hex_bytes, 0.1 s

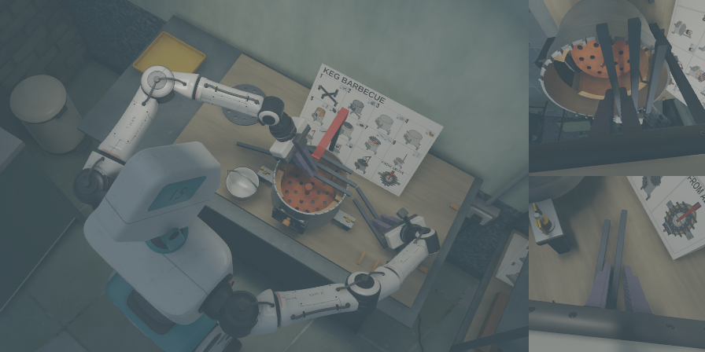R 435 1650 539, -28 82 50, 88 0 48, 22. L 186 1439 624, 49 82 -30, 53 0 85, 12. Base. Camera 1683, 3 92 39, 100 -3 0

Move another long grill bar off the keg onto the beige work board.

82C8007C2800800800D4D7D58017C1800800800FFF800800800
